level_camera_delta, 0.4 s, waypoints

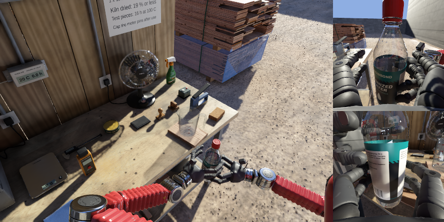R 209 816 583, -96 0 27, 27 1 96, 64, tips 18 -42 146, 18 38 146, -18 39 146, -18 -41 146. L 197 749 580, 75 0 66, 66 1 -75, 100, tips 18 58 146, 18 -58 147, -18 -58 147, -18 58 147. Camera 1822, 0 64 77, 100 0 0

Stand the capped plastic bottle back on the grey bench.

R500500500500500500485t500518497i500471493m500471493r500532493 L504503500500500500477t500488500i500513500m500514500r500487500
